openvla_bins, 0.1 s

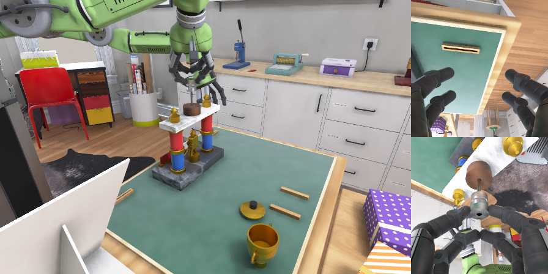R -40 -162 631, -6 53 84, -99 8 -12, 20, tips 18 -18 146, 18 18 146, -18 7 143, -18 -7 143. L 38 -116 932, 39 89 22, 46 -40 79, 68, tips 18 42 146, 18 -42 146, -18 -42 147, -18 42 146. Base. Camera 424, -1 -90 -45

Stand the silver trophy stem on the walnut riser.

128 132 130 128 128 128 9 128 128 128 128 128 128 128 128 128 128 128 128 128 128 128 128 128 128 137 128 128 128 128 128 128 128 128 128 128 128 128 128 128 128
